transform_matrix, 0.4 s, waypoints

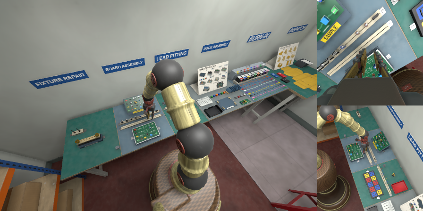R 551 -2 896, -1 0 -100, -64 -77 0, 24. Base. Camera 45 159 1745, 55 -26 -79, -43 -90 0
matrix: 0.766 -0.643 -0.006 0.551 -0.643 -0.766 0.002 -0.002 -0.006 0.002 -1.000 0.896; gripper: 0.024
base: 0.000 0.000 0.000

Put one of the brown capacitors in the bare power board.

matrix: 0.989 -0.150 0.000 0.620 -0.150 -0.989 -0.002 -0.050 0.000 0.002 -1.000 0.893
